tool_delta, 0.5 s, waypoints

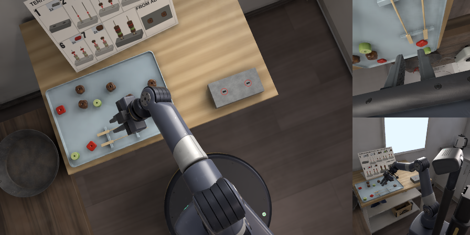R -214 965 89, -66 71 -27, 38 0 -93, 24. Base. Camera 1869, -1 99 12, 100 1 0

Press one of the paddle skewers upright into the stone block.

R507499532501500501492 B500500500
